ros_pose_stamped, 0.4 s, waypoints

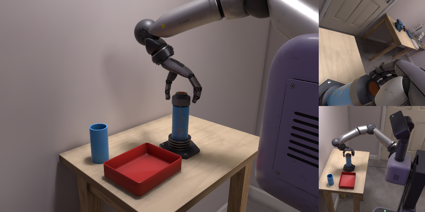R 488 -144 167, 0 0 -100, -75 -66 0, 63, tips 13 1 105, 17 77 105, 4 77 105, -11 77 102. Base. Camera -56 356 380, 75 -58 -31, -61 -79 1
pose: {position: {x: 0.4885, y: -0.1442, z: 0.1666}, orientation: {x: -0.911, y: 0.412, z: 0.001, w: 0.001}}
gripper: {position: 0.0629}
thumb: {thumb_x: 0.0128, thumb_y: 0.0015, thumb_z: 0.1046}
index: {index_x: 0.0172, index_y: 0.0769, index_z: 0.1055}
middle: {middle_x: 0.0036, middle_y: 0.0771, middle_z: 0.1050}
ring: {ring_x: -0.0106, ring_y: 0.0773, ring_z: 0.1023}
base: {forward: 0.0000, left: 0.0000, turn_left: 0.000}

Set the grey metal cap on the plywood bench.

pose: {position: {x: 0.4849, y: -0.1452, z: 0.1659}, orientation: {x: -0.581, y: 0.814, z: 0.001, w: 0.002}}
gripper: {position: 0.0632}
thumb: {thumb_x: 0.0128, thumb_y: 0.0013, thumb_z: 0.1045}
index: {index_x: 0.0174, index_y: 0.0774, index_z: 0.1054}
ring: {ring_x: -0.0106, ring_y: 0.0774, ring_z: 0.1022}
base: {forward: -0.0002, left: -0.0001, turn_left: 0.000}
